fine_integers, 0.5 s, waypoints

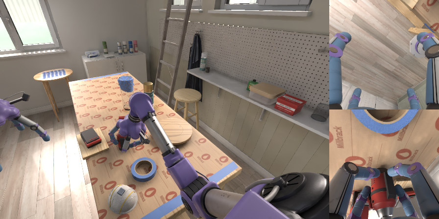R 666 -264 975, 28 24 -93, 59 72 36, 52, tips 0 -27 174, 28 -3 175, 6 44 175, -56 -7 180. L 767 122 1131, 0 4 -100, -28 -96 -4, 195, tips 0 110 179, 110 0 179, 0 -110 179, -110 0 179. Camera 90 -56 1551, 66 -52 -54, -62 -78 0
66554,-26387,97483,9952,27391,4798,5153,0,-2718,17363,2765,-297,17479,589,4396,17547,-5629,-737,17967,76681,12163,113101,-30686,4433,108,19540,0,10978,17882,10986,1,17877,-1,-10985,17878,-10986,0,17877

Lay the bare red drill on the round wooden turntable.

66528,-26424,97891,9951,27387,4810,10091,0,-5854,17878,5885,-54,17836,-6,6068,17876,-7049,81,17867,76678,12161,113101,-30686,4431,108,19540,0,10979,17881,10987,1,17877,-1,-10987,17877,-10987,0,17877
